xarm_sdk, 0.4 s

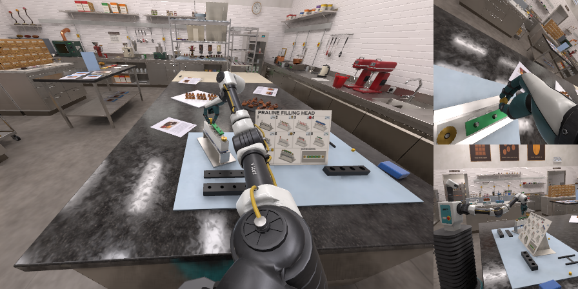R 442 -668 213, 1 1 -100, 97 24 1, 7, tips 15 35 124, 23 56 125, 6 58 126, -10 43 56, -22 42 50. Base. Head -58 34. Camera 56 -82 563, 41 -70 -58, -85 -53 3
arm.set_servo_cartesian([442.1, -668.3, 213.4, 179.5, -0.4, 103.9])
arm.set_gripper_position(65)
arm.move_thumb(14.6, 34.8, 124.2)
arm.move_index(23.3, 56.1, 124.8)
arm.move_middle(5.9, 58.2, 125.8)
arm.move_ring(-10.0, 43.0, 55.8)
arm.move_little(-22.0, 41.8, 50.5)
base.move(0.0, 0.0, 0.0)
head.move(-58.2, 34.3)

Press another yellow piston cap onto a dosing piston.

arm.set_servo_cartesian([447.4, -702.8, 214.0, 179.9, 0.1, 95.4])
arm.set_gripper_position(0)
arm.move_thumb(16.4, 54.7, 117.2)
arm.move_index(22.4, 48.2, 121.8)
arm.move_middle(5.4, 46.3, 119.9)
arm.move_ring(-10.1, 43.2, 55.7)
arm.move_little(-21.7, 41.8, 50.4)
base.move(0.0, 0.1, 0.0)
